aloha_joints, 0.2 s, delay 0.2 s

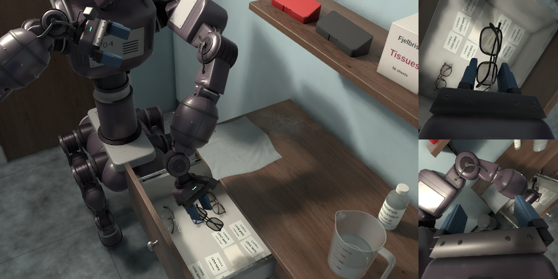R joints 79 65 -19 143 80 -62 -125, 468 -61 1255, 43 82 -38, 80 -54 -27, 94. L joints 113 23 -125 76 -110 50 115, 753 32 811, 51 19 -84, 35 -94 -1, 41. Torso joints 177. Camera 1466 -337 1826, -65 36 -67, 48 88 1
[1.969, 0.396, -2.182, 1.325, -1.920, 0.873, 2.010, 0.44, 1.380, 1.128, -0.326, 2.496, 1.392, -1.077, -2.187, 1.00, 0.177]

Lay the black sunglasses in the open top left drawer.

[1.842, 0.323, -2.192, 1.188, -1.983, 0.838, 2.023, 0.42, 1.381, 1.128, -0.326, 2.495, 1.392, -1.077, -2.187, 1.00, 0.177]
